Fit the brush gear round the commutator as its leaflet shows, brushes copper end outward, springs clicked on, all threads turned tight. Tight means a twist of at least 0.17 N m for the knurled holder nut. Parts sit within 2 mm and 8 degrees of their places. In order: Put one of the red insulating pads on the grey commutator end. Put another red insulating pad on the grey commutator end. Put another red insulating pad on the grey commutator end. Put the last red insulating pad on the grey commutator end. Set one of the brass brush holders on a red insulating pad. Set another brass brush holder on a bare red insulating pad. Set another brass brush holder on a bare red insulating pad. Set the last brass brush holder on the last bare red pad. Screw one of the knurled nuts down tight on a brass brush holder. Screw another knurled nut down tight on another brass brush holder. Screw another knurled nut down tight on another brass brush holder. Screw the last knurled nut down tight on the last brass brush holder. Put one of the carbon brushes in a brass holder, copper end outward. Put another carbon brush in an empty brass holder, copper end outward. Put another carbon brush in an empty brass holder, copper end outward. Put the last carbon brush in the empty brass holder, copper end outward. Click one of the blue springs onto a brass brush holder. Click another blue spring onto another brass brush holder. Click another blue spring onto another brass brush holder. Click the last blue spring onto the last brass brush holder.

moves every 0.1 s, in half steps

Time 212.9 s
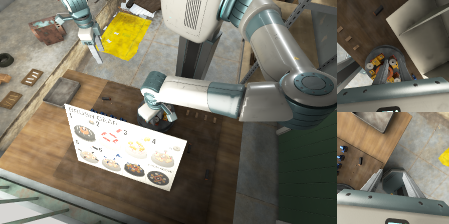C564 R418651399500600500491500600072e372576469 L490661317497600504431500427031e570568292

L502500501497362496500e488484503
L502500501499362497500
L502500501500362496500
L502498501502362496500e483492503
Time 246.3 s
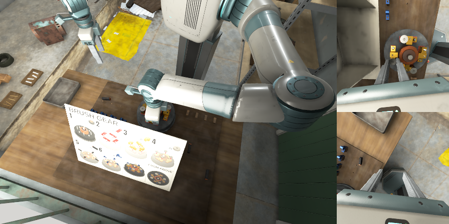C564 R418651399500600500491500600072e372575469 L490661317500600500512500599023e568570291

hold
R502498501500500500463 L502498501499502502510
hold
hold
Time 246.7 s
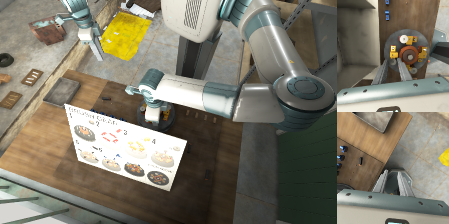C564 R418651399500600500491500600035e372575469 L490661317500600500513500599033e568571291

L502498501500500500500
R500500491500510500500 L502488501
R495506473500530500500 L504470502500498500500
R487514445501562498500 L521460499500476500500
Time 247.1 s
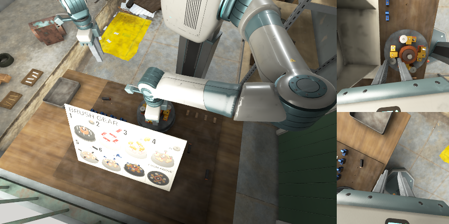C564 R418651396501600500501500600035e372575468 L490659317500600500512500599033e568570291

R478522413501594498500 L550464498500440500500e550476502
R470526392502616496500e505510416 L580474495500406500500e577480502
R467528381503630495500e508510410 L599484493500384500500e596486504
R465528381504634491500e511514414 L605486489500376500500e608494506
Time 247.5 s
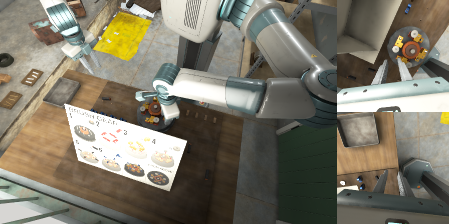C564 R413655381503600501554497584035e372577455 L500655316500600499469500595033e579566292

R463528380505636489500e512518415 L607488485502372501500e612498512
R461528379505638489500e515520414 L605486480502372501500e614500518
R461528379508638488500e520524409 L606486474503372499500
R466530379512638490500e525520408 L608484466501372498500
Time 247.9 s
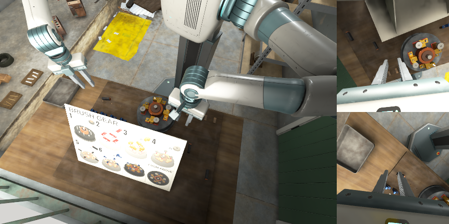C564 R407660361511599501597489520035e375580441 L518653313499600500413499549033e599565295

R471532377514636489500 L609484459501372498500
R479534374515636492500 L606484456501374498500
R486534369518636495500 L601482456500376500500e609518542
R493536368519634498500 L591484460500388500500e592516540
